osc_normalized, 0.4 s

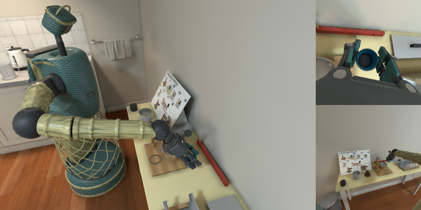R 1025 -203 110, 58 28 -76, 44 -90 0, 51. Camera 1163 -769 767, -41 74 -53, 89 46 -4

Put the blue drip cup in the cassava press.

[-0.506, -0.146, 0.182, 0.003, 0.005, -0.019, 0.16]
